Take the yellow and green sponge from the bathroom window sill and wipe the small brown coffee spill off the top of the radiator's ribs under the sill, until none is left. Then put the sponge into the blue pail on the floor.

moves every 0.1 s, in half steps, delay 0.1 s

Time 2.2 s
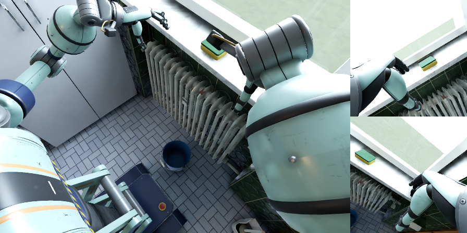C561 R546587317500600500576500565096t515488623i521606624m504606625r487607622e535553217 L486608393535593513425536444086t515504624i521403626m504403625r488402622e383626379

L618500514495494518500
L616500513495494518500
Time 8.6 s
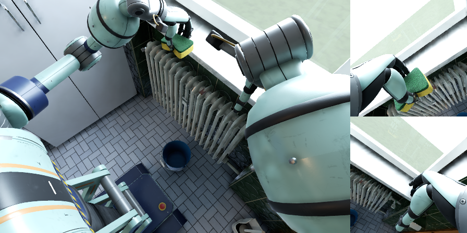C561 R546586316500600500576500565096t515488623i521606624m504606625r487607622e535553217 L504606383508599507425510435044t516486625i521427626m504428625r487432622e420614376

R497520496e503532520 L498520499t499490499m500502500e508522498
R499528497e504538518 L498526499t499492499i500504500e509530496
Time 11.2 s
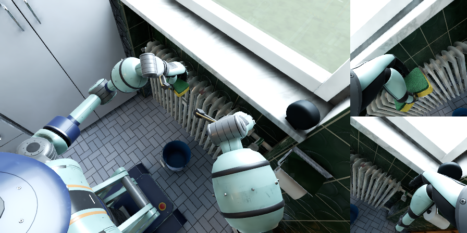C561 R546642316500600500576500565096t515488623i521606624m504606625r487607622e536607217 L504662383508599507425511435044t516487625i521427626m504428625r487432622e419668376

R498544499e503554515 L499544497e506548497
R498542499e503552515 L498542499e506548497
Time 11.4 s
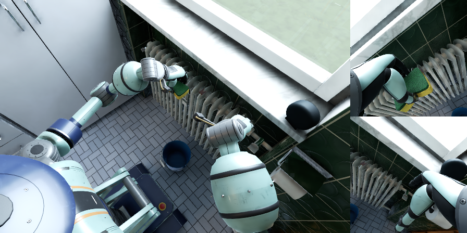C561 R546647316500600500576500565096t515488623i521606624m504606625r487607622e536611217 L504667383508599507425510435044t516487625i521427626m504428625r487432622e419673376

R496540498e503550515 L498540499e506546497
R496540498e503550515 L499538497t500490499i500504499e506544497
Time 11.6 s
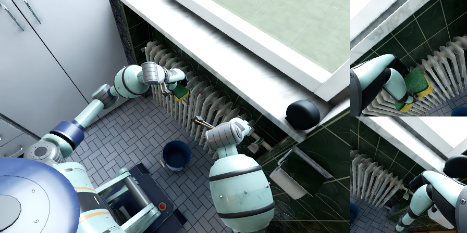C561 R546652316500600500576500565096t515488623i521606624m504606625r487607622e536616217 L504672383508599507425510435045t516487625i521427625m504428625r487432622e419677376

R496542498e503552515 L497540496t500489499i500505499m500502499e506546497
R499544497e503552515 L496544498t500489499e504548497
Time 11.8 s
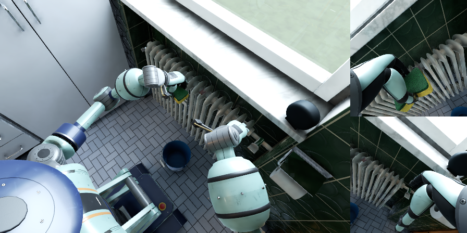C561 R546656316500600500576500565096t515488623i521606624m504606625r487607622e535621217 L504676383508599507425510435044t516486625i521427625m504428625r487432622e419682376

R498544499e503552515 L498544499e504550497
R498540499e503550515 L498540499e506546497
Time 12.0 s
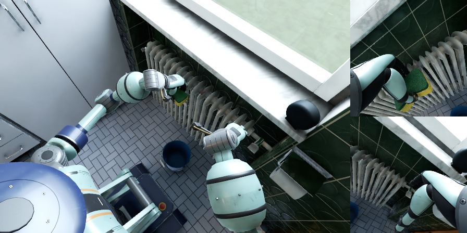C561 R546661316500600500576500565096t515488623i521606624m504606625r487607622e536625217 L504681383508599507425510435042t516485625i521428625m504429625r487432622e419687376

R496538498e503550515 L499538497t499492499i500503500e506544497
R497538496e502550513 L499538497e506544497
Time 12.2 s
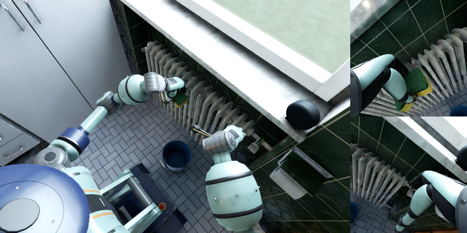C561 R546665316500600500576500565096t515488623i521606624m504606625r487607622e535630217 L504685383508599507425510435042t516485625i521428625m504429625r487432622e419691376

R499534497e501548514 L498532499t499493500e508540498
R498526499e500542516 L498526499e508534498
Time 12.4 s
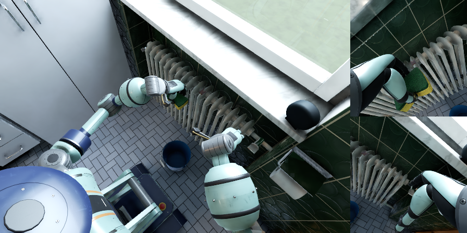C561 R546670316500600500576500565096t515488623i521606624m504606625r487607622e535634217 L504689383508599507425510435043t516485625i521427626m504429625r487432622e420695376

R496518498e501530514 L496518498t499494499m500501500e506526497
R496510498e502518513 L496510498t499493499i500503499
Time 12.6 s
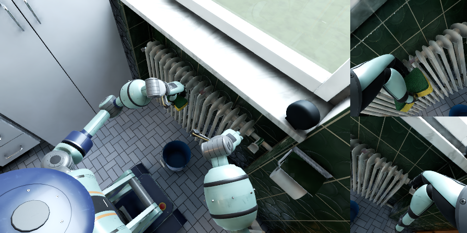C561 R546672316500600500576500565096t515488623i521606624m504606625r487607622e535638217 L504692383508599507425510435043t516486625i521427626m504429625r487432622e420699376

Re504512514 Lt499494499
Lt499493500
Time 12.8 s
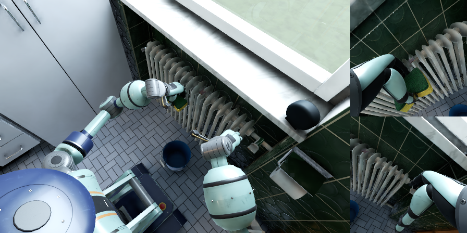C561 R546673316500600500576500565096t515488623i521606624m504606625r487607622e535639217 L504693383508599507425510435044t516487625i521427625m504428625r487432622e420700376

Lt500490500i500504500m501502500
L499500497t500486499i500506500m501503500
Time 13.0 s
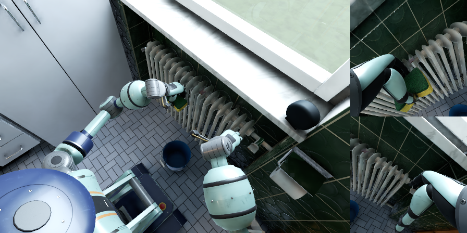C561 R546673316500600500576500565096t515488623i521606624m504606625r487607622e535640217 L504693383508599507425510435045t516487625i521427625m504428625r487432622e420700376

Li500506499m500503499
hold
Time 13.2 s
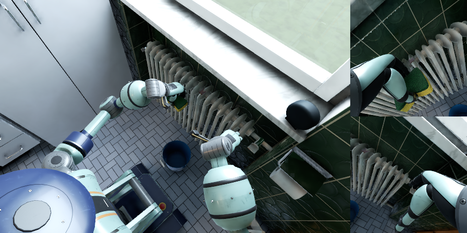C561 R546673316500600500576500565096t515488623i521606624m504606625r487607622e535640217 L504693383508599507425510435042t516485625i521428626m504429626r487432622e420700376

Lt499490498
Lt499492499i500503500
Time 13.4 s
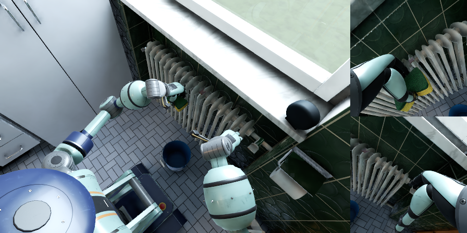C561 R546673316500600500576500565096t515488623i521606624m504606625r487607622e535640217 L504693383508599507425510435040t516484625i521429625m504429625r487432622e420700376

L504500505t499494499i500502500m500501500
L523500520
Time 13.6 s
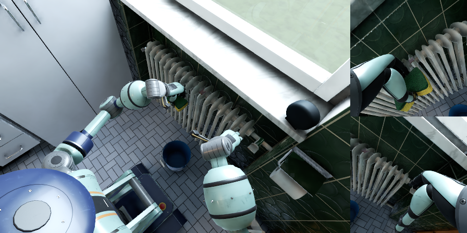C561 R546673316500600500576500565096t515488623i521606624m504606625r487607622e535640217 L504693383508599507425510435040t516484625i521428626m504429625r487432622e420700376

L543502537t499495499
L560502553
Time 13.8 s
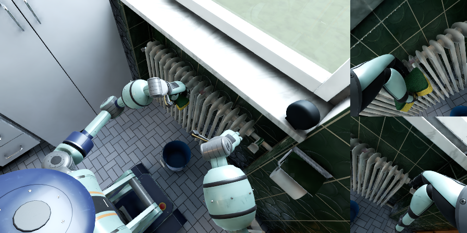C561 R546673316500600500576500565096t515488623i521606624m504606625r487607622e535640217 L507693386508599507425510435042t516485625i521428626m504429625r487432622e421700376

L571504562i500502500
L574506565501502498500t499493500
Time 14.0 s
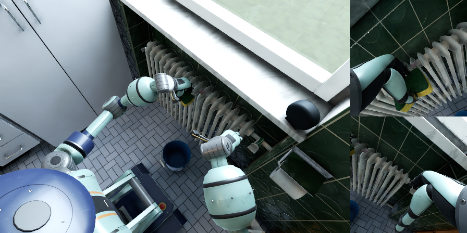C561 R546673316500600500576500565096t515488623i521606624m504606625r487607622e535640217 L514693392507600506425510435043t516486624i521428626m504429625r487432622e425698374

L569510561
L562516554t499493500
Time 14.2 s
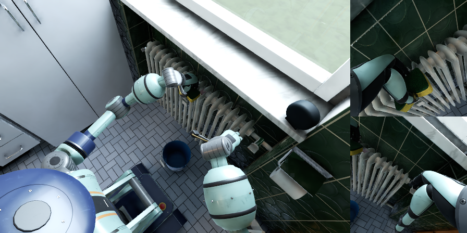C561 R546673316500600500576500565096t515488623i521606624m504606625r487607622e535640217 L522694399507600506424509435044t516487625i521427626m504429625r487432622e430694372

L551520544
L540524535
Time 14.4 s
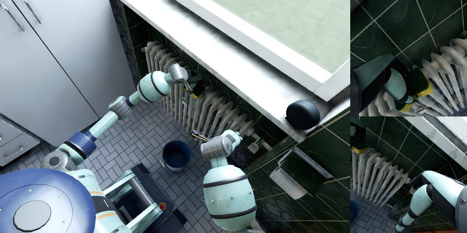C561 R546673316500600500576500565096t515488623i521606624m504606625r487607622e535640217 L529696405508600506424510436045t516487625i521427626m504429625r487432622e435691369

L528524524m500501500
L518520517
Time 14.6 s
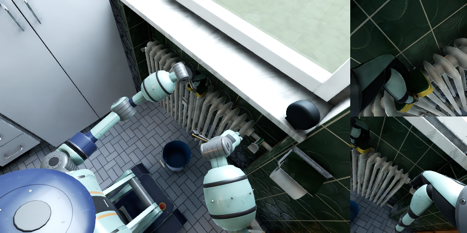C561 R546673316500600500576500565096t515488623i521606624m504606625r487607622e535640217 L533699408508600506424510436045t516487625i521427626m504429625r487432622e439689367

L511514508
hold
